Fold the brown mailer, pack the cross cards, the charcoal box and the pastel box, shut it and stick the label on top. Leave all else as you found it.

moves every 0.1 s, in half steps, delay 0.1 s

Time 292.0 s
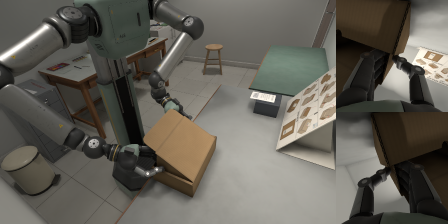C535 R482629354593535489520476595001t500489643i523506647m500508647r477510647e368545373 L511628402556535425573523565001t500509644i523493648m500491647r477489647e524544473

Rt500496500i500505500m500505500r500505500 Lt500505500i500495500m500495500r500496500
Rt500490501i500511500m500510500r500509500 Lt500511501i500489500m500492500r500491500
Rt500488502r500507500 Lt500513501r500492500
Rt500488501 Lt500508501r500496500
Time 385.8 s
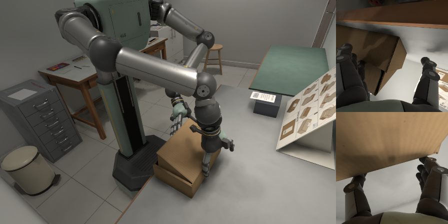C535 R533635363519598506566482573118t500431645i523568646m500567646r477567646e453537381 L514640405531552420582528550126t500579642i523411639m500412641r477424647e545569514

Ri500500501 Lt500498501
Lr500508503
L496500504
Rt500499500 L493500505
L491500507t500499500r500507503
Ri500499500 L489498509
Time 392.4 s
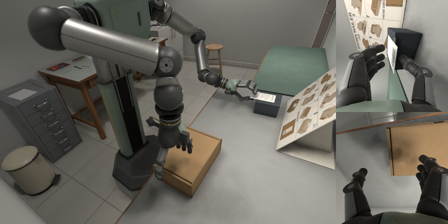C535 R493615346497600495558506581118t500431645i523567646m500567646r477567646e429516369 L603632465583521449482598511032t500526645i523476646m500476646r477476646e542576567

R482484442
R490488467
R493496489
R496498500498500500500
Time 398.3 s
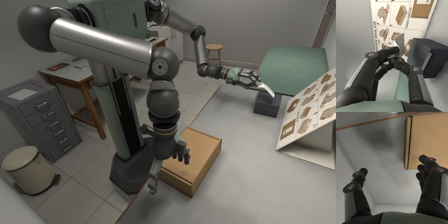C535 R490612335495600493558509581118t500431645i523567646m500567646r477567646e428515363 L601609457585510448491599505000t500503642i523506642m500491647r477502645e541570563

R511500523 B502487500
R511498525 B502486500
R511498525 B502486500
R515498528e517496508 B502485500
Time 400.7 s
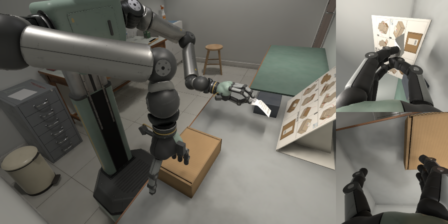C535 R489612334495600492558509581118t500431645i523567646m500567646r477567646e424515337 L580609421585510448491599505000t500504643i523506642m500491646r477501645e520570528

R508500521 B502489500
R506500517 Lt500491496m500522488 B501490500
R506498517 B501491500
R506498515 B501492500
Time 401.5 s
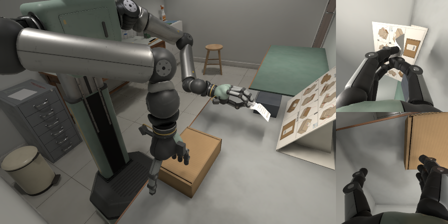C535 R489612334495600492558509581118t500431645i523567646m500567646r477567646e424515333 L576609415585510448491599505000t500504643i523506642m500492646r477501646e516570521

R499498506 B500497500
R498498504
hold
hold
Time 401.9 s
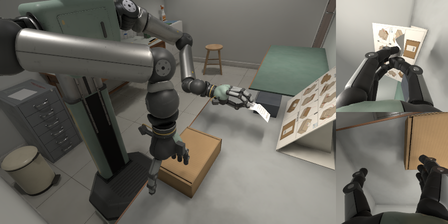C535 R489612334495600492558509581118t500431645i523567646m500567646r477567646e424515332 L575609414585510448491599505000t500504643i523506642m500492646r477501646e515570520

hold
hold
hold
L462496480504500498500
L426496457506502499500i500501500r500499501
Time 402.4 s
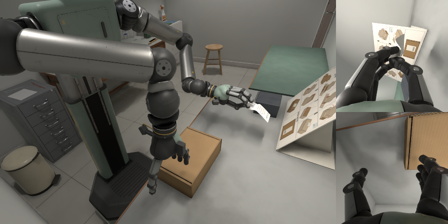C535 R489612334495600492558509581118t500431645i523567646m500567646r477567646e424515332 L576609414585510448491599505000t500504643i523506642m500492646r477501646e515570520

L411498448506502499500t500489495
L411496448508502497500t500491496m500521489e488538444
L411496450508502497500e482540442
L413496450506502497500e464558448
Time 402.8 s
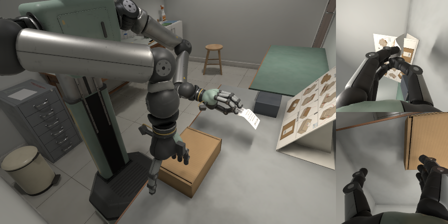C535 R489612334495600492558509581118t500431645i523567646m500567646r477567646e424515332 L557609402584512447493599512000t500504643i523507642m500492646r477500646e512580509

L411498448506502499500e439576453
L415496450508502499500e425578455
L413496450508502497500e413576454
L415498452506502497500e403572453
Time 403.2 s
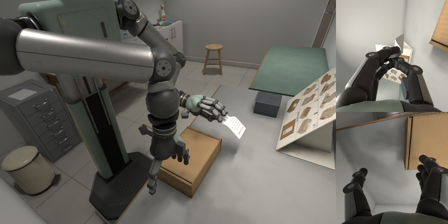C535 R489612334495600492558509581118t500431645i523567646m500567646r477567646e424515332 L540609392583515446493598517000t500504643i523507642m500492646r477500646e501592501

L415498450506502497500e393564452
L417498450506502497500e389554451
L425502455506502499500e395542454
L434506460r500501500e402530459
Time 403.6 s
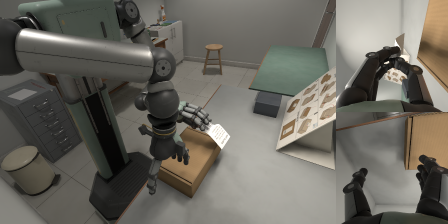C535 R489612334495600492558509581118t500431645i523567646m500567646r477567646e424515332 L522609381582516445495597522000t500504643i523507642m500492646r477500647e479606492

L444508463500500498500e412520464
L448510464e415514466
L450510464e436506464
L453510469
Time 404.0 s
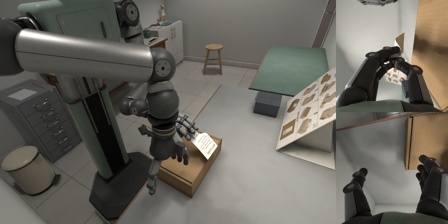C535 R489612334495600492558509581118t500431645i523567646m500567646r477567646e424516332 L509611373582517446496597524000t500504643i523507642m500492646r477500647e458611484

L472506481
hold
hold
L500498504t500491496r500502499
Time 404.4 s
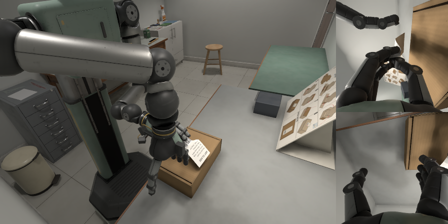C535 R489612334495600492558509581118t500431645i523567646m500567646r477567646e424516332 L503613368582517446496597524000t500504643i523507642m500492646r477500647e452611479

L497500506
L486510513
R501498506 L478522520e476504517
R513502524e522492519 L478526520e464504520
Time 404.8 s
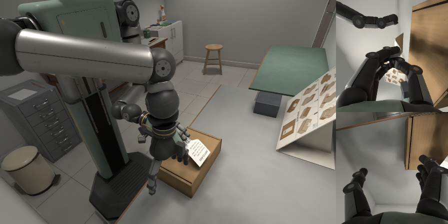C535 R489612334495600492558509581118t500431645i523567646m500567646r477567646e424516332 L501614369582517445496597524000t500504644i523507642m500492646r477500647e450612481

R527508543e540482535 L480526518e470502517
R536510552e547486544 L484526516
R536510552e544498541 L486528515
R531516548 L491516509
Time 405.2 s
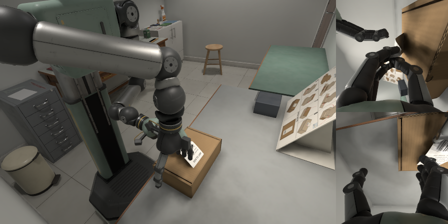C535 R494614341495600492558509581118t500431645i523567646m500567646r477567646e431513338 L497620372582517445496597524000t500504644i523507642m500492646r477500647e446612484

R526524541502500500500 L496504504
R515534526
R505540511
R500538504
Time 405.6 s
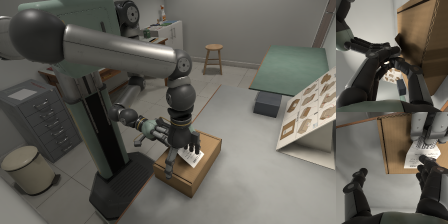C535 R500619349495600493558509581118t500431645i523567646m500567646r477567646e437517344 L496622373582517445496597524000t500504644i523507642m500492646r477500647e445612485

R498532502
R498526502i500501500
R494528503i500500501 Lt500488494i500502499m500523487r500503498
R493522505i500499501 Lt500491496i500501500m500521489r500502499
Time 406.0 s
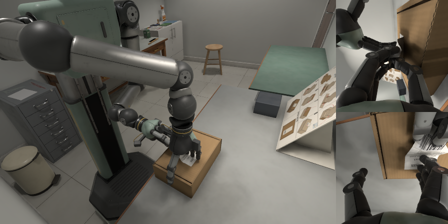C535 R501626349496600494558508581118t500431645i523568646m500567646r477567646e438521345 L496622373582517445496597524000t500504644i523507642m500492646r477500647e445612485

hold
Li500499500
hold
hold
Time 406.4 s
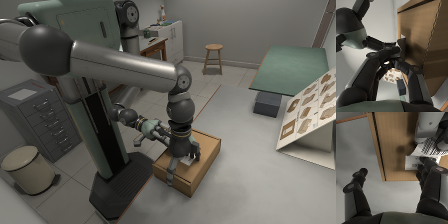C535 R500628349496600494558507581118t500431645i523568647m500568646r477567646e438523344 L496622373582517445496597524000t500505644i523508642m500492646r477501646e445612485

Ri500498500m500500501
hold
Rr500500501
hold
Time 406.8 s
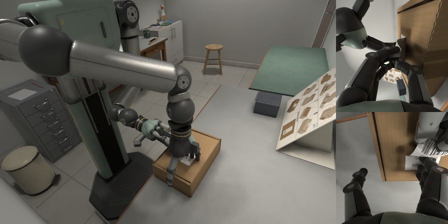C535 R500628349497600494558507581118t500431645i523567647m500568647r477567646e438523344 L496622373582517445496597524000t500505644i523507642m500492646r477501646e445612485

Rm500499500
hold
hold
R498492502
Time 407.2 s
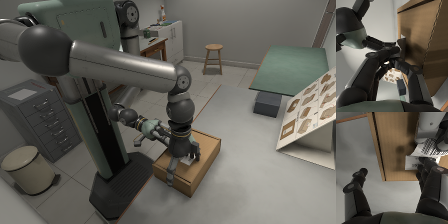C535 R500628349497600494558506581118t500431645i523567647m500568647r477567647e438523344 L496622373582517445496597524000t500505644i523507642m500492646r477501646e445612485

R500478500 L502498500
R507464495 L504492498
R509456489i500501500r500500499 L506488497
R512458485 L506486497
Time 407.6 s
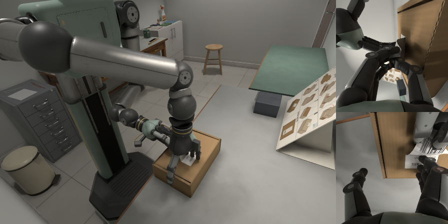C535 R501624349495600493558508581118t500431645i523567647m500567647r477568647e438520345 L497622373582517445496597524000t500505644i523507642m500492646r477501646e445612485

R512466483 L507488495
R507480491 L504492496
hold
R498496502
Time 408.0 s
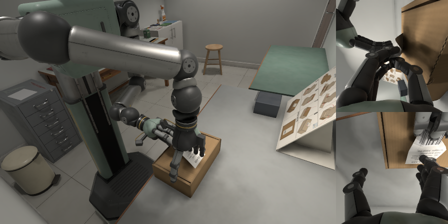C535 R503617346495600493558508581118t500431645i523568646m500567647r477567646e439517346 L499620372582517445496597524000t500505644i523507642m500492646r477501646e446612484

hold
hold
hold
R499516506
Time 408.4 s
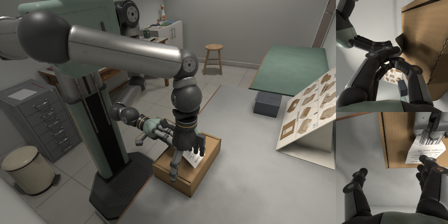C535 R503617346495600493558508581118t500431645i523568646m500567647r477568646e439517346 L499620372582517445496597524000t500505644i523507642m500492646r477501646e446612484

R501530510
R501534510 L502502500
R500530504 L504504498
R498526500 L504504496
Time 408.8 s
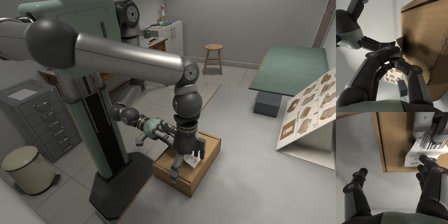C535 R504623347495600493558509581118t500431645i523568646m500567647r477568646e440520347 L499620371582517445496597524000t500505644i523507642m500492646r477501646e446612484

R498524502 L504506496
R500518502 L504506498
R500514502 L502504500
R498510502
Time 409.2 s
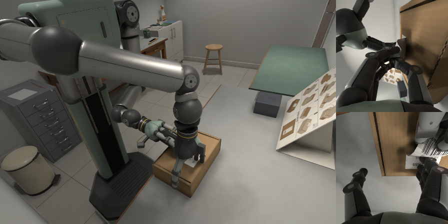C535 R504628347495600494558508581118t500431645i523568646m500567647r477568646e441524348 L500622370582517445496597524000t500505644i523507642m500492646r477501646e447612483

hold
Rr500500501
hold
Lt500493497m500516492r500501500
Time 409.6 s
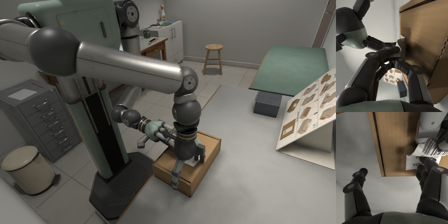C535 R504628347496600494558507581118t500432645i523568646m500567646r477568647e440524347 L500622370582517445496597524000t500505644i523507642m500492646r477501646e447612483

Lt500497499m500506498r500501500
L498496502t500501500m500499500r500499500
L486494513i500499500
L471496523t500501500i500498500m500499499r500498500
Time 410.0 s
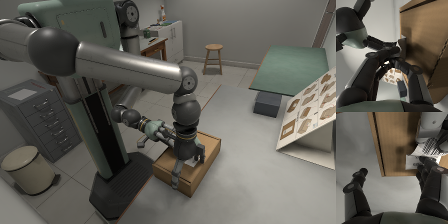C535 R504628347497600494558506581118t500432645i523568646m500567647r477567647e440524347 L500621371582517445496597524000t500505644i523507642m500491647r477500647e447612483

L463496528t500501499
L458494531t500503499i500496500m500498499r500497499
L455494543t500508500i500489502m500494500r500490499
Ri500498501 L455490555t500511500i500483503m500490500r500487499e458498550
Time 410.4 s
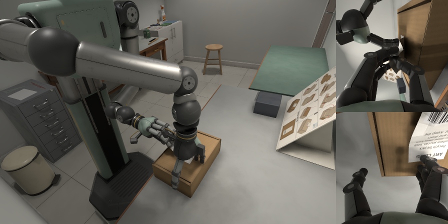C535 R504628347497600495558506582118t500432645i523569646m500567647r477567647e440524347 L492621377582517445496597524003t500510644i523504642m500489646r477497646e443612488

L488484569t500511500i500483504m500493500r500487500e477498564
Rr500499500 L527478578t500510500i500488503m500497500r500492501e516498572
L549474580t500508500i500493502m500501500e540496575
L553476581t500505500m500502500r500499501e544490575
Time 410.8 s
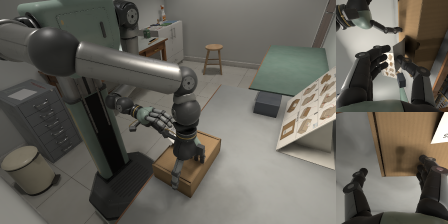C535 R504628347497600494558507581117t500432645i523567647m500567647r477568646e440524347 L492617392582517445496597524022t500521644i523487646m500482646r477484646e439612501

Rr500499500 L553476581t500502500m500502500e546486576
L553474581e548480576
L550474576t500498500e546474574
L548476572t500497500e546470570
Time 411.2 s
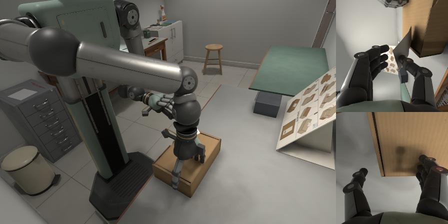C535 R504628347497600494558507581118t500431645i523567647m500567647r477567646e440524347 L503612409582517445496597524023t500524644i523485646m500484646r477484647e449609519

L529486546t500496501
Rm500501500 L510494517
Rr500500501 Lt500497500
Lt500497500
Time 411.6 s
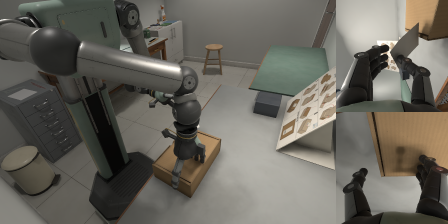C535 R504628347497600494558507581117t500431645i523567647m500567647r477567646e440524347 L509609417582517445496597524019t500521645i523485646m500484646r477484647e456605529

hold
Lt500498500
L498500500
hold
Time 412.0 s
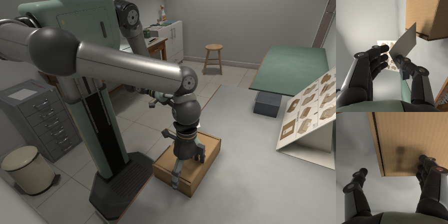C535 R504628347497600494558507581119t500431645i523567647m500568647r477567647e440524347 L508609417582517445496597524017t500518645i523485646m500484646r477484647e456605529

Rm500499500
L500500500
hold
hold
hold
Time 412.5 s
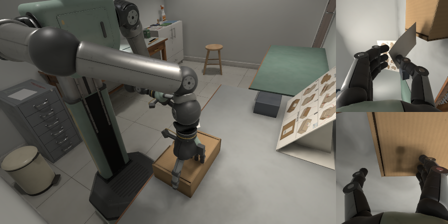C535 R504628347497600494558507581117t500432645i523567647m500567647r477567647e440524347 L508609417582517445496597524016t500518645i523485646m500484646r477484647e456605528

R496502502 L498494500t500501500
R496490502e511490513 L498482500e500484498
R498470502e511472513 L498466500e500466498
R498452502e507458509 L498452502e500458498
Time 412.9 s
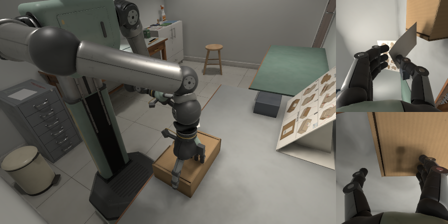C535 R504627347496600494558507581117t500432645i523567647m500567647r477567647e440523347 L509608417582517445496597524017t500518645i523485646m500484646r477484647e456604528

R496446502e504456504 L496448502e500460496
R496450502e504458504 L496452502e500460496
R498458500e504462504 L498458500e500460496
R498468500e504466504 L500466500e502458498
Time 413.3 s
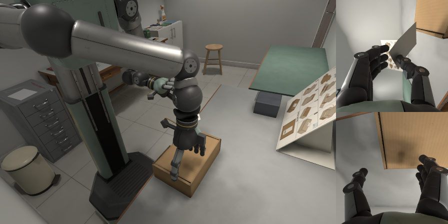C535 R504616347495600493558508581117t500432645i523567647m500567647r477567647e441511348 L508596417582517445496597524017t500519645i523485646m500484646r477484647e455593528

R498484502e506480505 L498482500e504468498
L498494500500500500500
hold
hold
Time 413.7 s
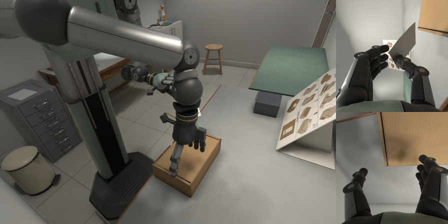C535 R504613347495600493558509581117t500432645i523567647m500567647r477567647e441509348 L509593417582517446496597524017t500519645i523485647m500484646r477484647e456588528

hold
R496496500 L496498502
B501493500
B503479500
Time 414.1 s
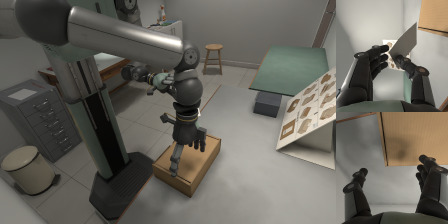C535 R504613347495600493558509581117t500432645i523567647m500567647r477567647e441508348 L509593417582517446496597524017t500519645i523485647m500484646r477484647e456588528

B504464501
B505458501
B505463501
B503477500
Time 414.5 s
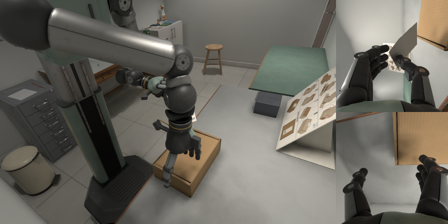C535 R497613336495600493557509581117t500432645i523567647m500567647r477567647e434508337 L502593406582517446496597524017t500519645i523485647m500484646r477484647e448589517

hold
hold
Lt500500499
hold
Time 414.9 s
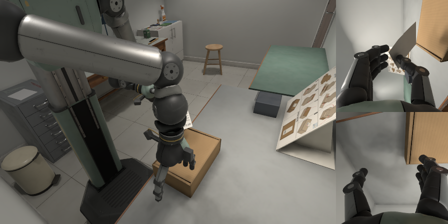C535 R494613331495600493557508581117t500432645i523567647m500567647r477567647e431508332 L499593401582517446496597524017t500519645i523485647m500484646r477484647e446588513

hold
hold
hold
hold
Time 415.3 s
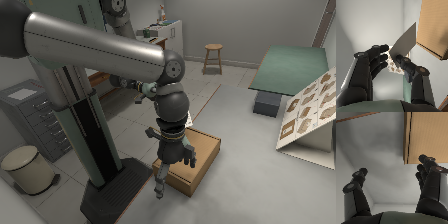C535 R494613331495600493558508581117t500432645i523567647m500567647r477567647e431508332 L499593401582517446496597524017t500519644i523485647m500484646r477484647e446589513

Lt500501501
hold
hold
hold
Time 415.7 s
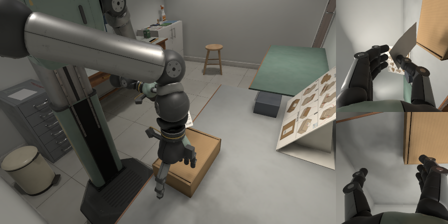C535 R494613331495600493557509581117t500432645i523567647m500567647r477567647e431508332 L499593401582517446496597524018t500520645i523485647m500484646r477484647e446588513

hold
Lt500499500
hold
L499500494502498498500
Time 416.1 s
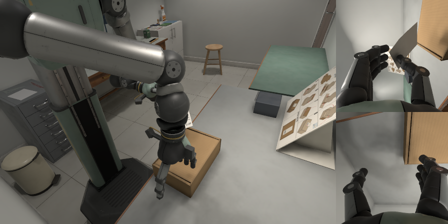C535 R494613331495600493557509581117t500432645i523567647m500567647r477567647e431508332 L499593401582517446496597524018t500520645i523485647m500484646r477484647e446588513

L499506470507492495500
L502512448511488491500
L501514438513486491500e444530405
L503514438515486490500e441524403
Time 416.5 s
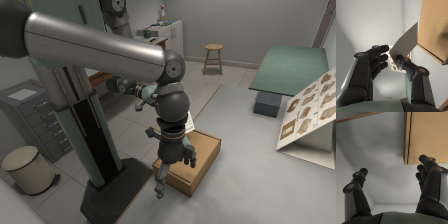C535 R494613331495600493558509581117t500432645i523567647m500567647r477567647e431508332 L500595393586516452499596529017t500519645i523485647m500484646r477484647e442592503

L501516442515486490500
L503514442513486489500e457508402
L505514442513486491500e455500404
L502516444513488493500t500499500
